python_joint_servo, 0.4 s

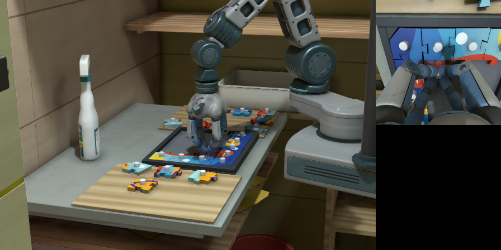R joints 29 -80 14 128 0 38 80, 396 152 36, 0 -1 -100, 88 -48 0, 10, tips 0 -14 156, 14 0 157, 0 15 156, -14 0 157. Torso joints 550. Base. Camera -466 1528 614, 53 -79 -30, -83 -55 -2
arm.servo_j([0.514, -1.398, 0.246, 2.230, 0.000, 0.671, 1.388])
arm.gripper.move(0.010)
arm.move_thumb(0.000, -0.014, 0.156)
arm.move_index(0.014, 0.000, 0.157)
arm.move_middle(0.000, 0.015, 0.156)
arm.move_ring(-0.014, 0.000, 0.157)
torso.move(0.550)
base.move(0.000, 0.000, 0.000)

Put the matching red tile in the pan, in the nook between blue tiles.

arm.gripper.move(0.019)
arm.move_thumb(0.000, -0.018, 0.156)
arm.move_index(0.018, 0.000, 0.157)
arm.move_middle(0.000, 0.019, 0.157)
arm.move_ring(-0.019, 0.000, 0.157)
